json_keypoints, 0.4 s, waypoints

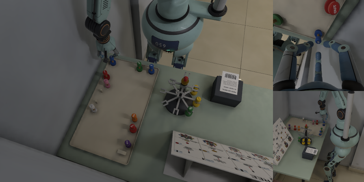R 240 -250 885, -20 -8 -98, -13 -99 10, 33, tips 0 -24 147, 21 12 147, -21 12 146. Base. Camera 770 129 1677, -41 -20 -89, -32 95 -7
{"arm": {"points": [263.4, -240.9, 1002.4, 242.9, -224.3, 882.4, 236.2, -276.4, 887.9], "thumb": [0.0, -24.5, 146.6], "index": [21.2, 11.9, 146.5], "middle": [-21.3, 11.9, 146.3]}, "base": [0.0, 0.0, 0.000]}

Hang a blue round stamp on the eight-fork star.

{"arm": {"points": [257.9, -243.9, 963.3, 237.4, -227.3, 843.3, 230.8, -279.4, 848.9], "index": [21.3, 11.9, 146.5], "middle": [-21.4, 11.9, 146.3]}}
